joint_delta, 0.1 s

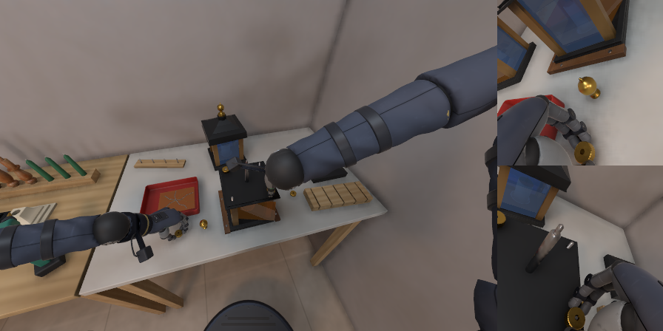R joints 124 21 -123 129 67 -72 123, 445 -68 181, 0 1 -100, 98 -19 0, 19, tips 15 28 125, 24 63 125, 7 63 125, -10 42 57, -22 41 52. L joints 86 78 -124 130 39 -30 37, 379 244 15, 0 0 -100, -77 63 0, 19, tips 14 -30 124, 24 -63 125, 6 -64 125, -10 -43 56, -22 -41 51. Torso joints 697. Base. Head 0 45. Camera 132 0 591, 71 0 -70, 0 -100 0

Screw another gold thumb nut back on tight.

R477422533419646372687485t501504499i500498499m500497499r500499503l501499503 L500500500500501500500485t502489497i499507498m500504498r500500500l500500500 B500500500 E500500
